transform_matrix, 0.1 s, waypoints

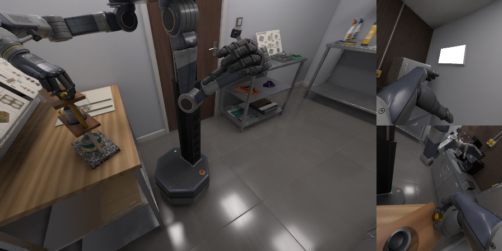R 484 42 1178, 1 0 -100, -59 81 -1, 17, tips 13 29 124, 24 61 125, 6 61 125, -10 40 60, -21 40 54. L 239 478 1280, 92 -28 -26, -38 -63 -67, 96, tips 15 12 123, 21 -106 124, 4 -106 125, -13 -107 122, -28 -104 102. Base. Camera 497 667 1385, -53 -58 -62, -71 70 -5
right matrix: -0.807 -0.591 0.006 0.484 -0.591 0.807 -0.003 0.042 -0.003 -0.006 -1.000 1.178; gripper: 0.017; thumb: 0.013 0.029 0.124; index: 0.024 0.061 0.125; middle: 0.006 0.061 0.125; ring: -0.010 0.040 0.060; little: -0.021 0.040 0.054
left matrix: -0.028 -0.380 0.924 0.239 -0.720 -0.634 -0.283 0.478 0.693 -0.674 -0.256 1.280; gripper: 0.096; thumb: 0.015 0.012 0.123; index: 0.021 -0.106 0.124; middle: 0.004 -0.106 0.125; ring: -0.013 -0.107 0.122; little: -0.028 -0.104 0.102
base: 0.000 0.000 0.000

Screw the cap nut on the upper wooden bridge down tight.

right matrix: -0.986 -0.169 0.003 0.483 -0.169 0.986 0.002 0.042 -0.003 0.002 -1.000 1.177; gripper: 0.002; thumb: 0.018 0.052 0.116; index: 0.022 0.051 0.122; middle: 0.006 0.050 0.120; ring: -0.010 0.041 0.057; little: -0.021 0.040 0.052
left matrix: -0.031 -0.392 0.919 0.239 -0.717 -0.633 -0.294 0.478 0.697 -0.668 -0.262 1.280
base: 0.000 0.000 0.001
